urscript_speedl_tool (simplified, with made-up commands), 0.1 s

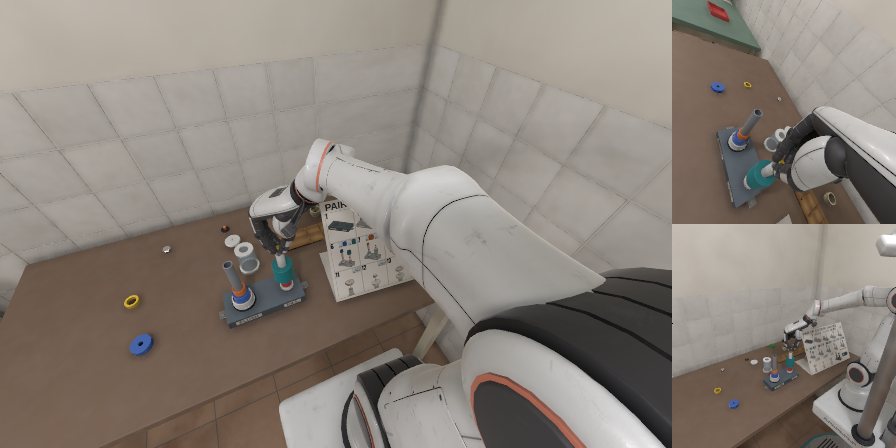R -140 520 433, 0 100 0, -89 0 45, 0, tips 21 57 177, 33 78 178, 9 79 178, -14 60 82, -31 58 75. Base. Camera 737, 0 71 70, 100 0 0

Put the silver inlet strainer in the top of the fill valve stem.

speedl(in_tool([0.005, 0.001, 0.017, 0.00, 0.00, 0.00]), a=5)
rq_move(255)
set_thumb([0.000, 0.000, 0.000])
set_index([0.000, 0.000, 0.000])
set_middle([0.000, 0.000, 0.000])
set_ring([0.000, 0.000, 0.000])
set_little([0.000, 0.000, 0.000])
set_base([0.000, 0.000, 0.00])
